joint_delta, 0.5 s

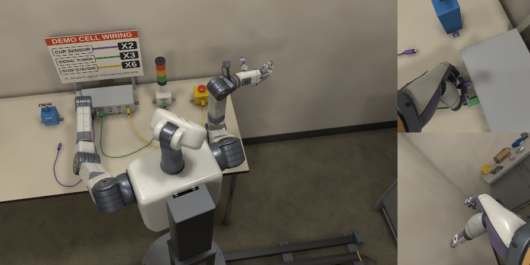R joints 44 11 9 143 -64 -100 77, 376 -482 501, 76 -64 -14, -64 -77 4, 96, tips 15 -12 123, 21 106 124, 4 106 125, -13 107 122, -28 104 102. L joints 53 11 -29 48 23 -79 103, 736 189 30, 22 -57 -79, -18 -82 54, 2, tips 17 -35 106, 18 -59 107, 7 -45 62, -10 -43 56, -22 -42 51. Torso joints 678. Base. Camera -609 195 1647, 53 -23 -81, -39 -92 1

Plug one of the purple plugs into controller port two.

R497499499494500503506500 L548468498396497543481498t503483491i503515491m500500500r500501500l500500500 B500500500
